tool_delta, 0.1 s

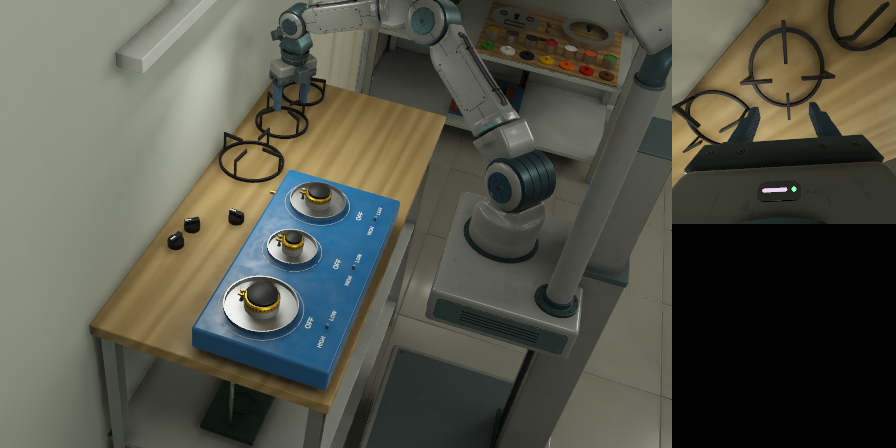R 15 1153 1754, 0 100 -1, 79 0 62, 71. Base. Camera 1246, 7 66 75, 99 -11 0

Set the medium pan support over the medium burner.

R502501506500501500500 B500500500
